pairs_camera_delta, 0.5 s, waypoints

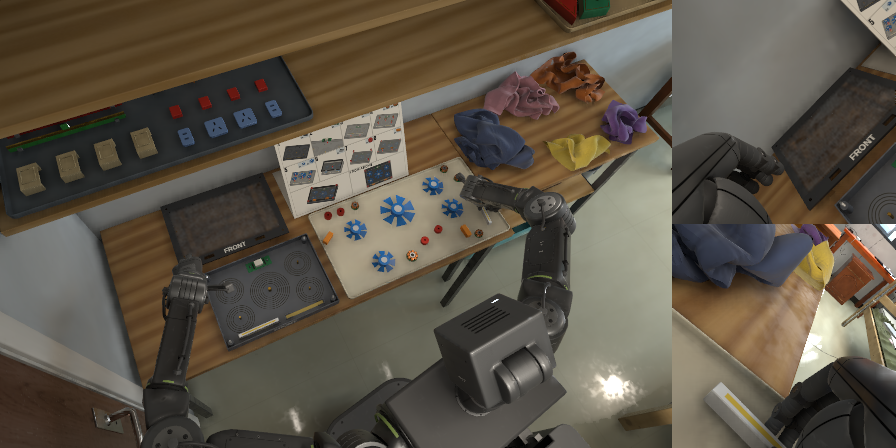R 479 -55 1567, -4 47 88, 93 -30 20, 6, tips 13 30 105, 20 50 106, 5 48 106, -8 34 54, -18 33 48. L -318 134 1136, -4 47 88, 34 84 -43, 81, tips 13 10 103, 18 -89 104, 3 -90 105, -11 -90 102, -24 -88 86. Base. Camera 1362, 4 -47 -88

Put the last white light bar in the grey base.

R: position x=-63 y=-15 z=-61 rotation rx=+0.4 ry=-4.1 rz=-7.8 grip=-6 thumb thumb_x=+0 thumb_y=+9 thumb_z=-3 index index_x=-1 index_y=-5 index_z=-1 middle middle_x=+0 middle_y=-6 middle_z=-2 ring ring_x=+0 ring_y=+0 ring_z=-4 little little_x=+0 little_y=+1 little_z=-3 | L: position x=+0 y=+0 z=+0
